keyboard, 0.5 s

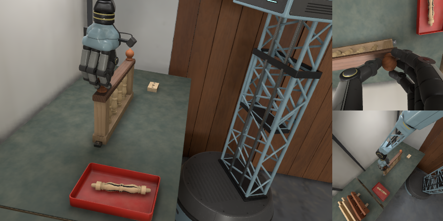R -162 331 755, -1 100 0, -34 -1 -94, 32, tips 0 -25 176, 30 16 176, 0 31 179, -30 15 175. Camera 571, 6 49 87, 99 -13 0

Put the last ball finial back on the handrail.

> d3 s3 k1 e54 x15 thumb 0 -1 0 middle 0 0 -1
